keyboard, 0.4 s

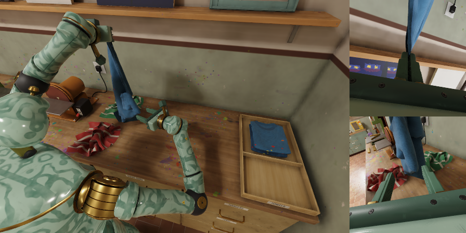R -158 530 588, -78 19 60, 61 0 79, 56. L -274 203 682, -1 35 94, -100 1 -2, 3. Base. Camera 738, -1 68 73, 100 1 0

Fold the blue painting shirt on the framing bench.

R> a3 f7 w4 q2 L> z3
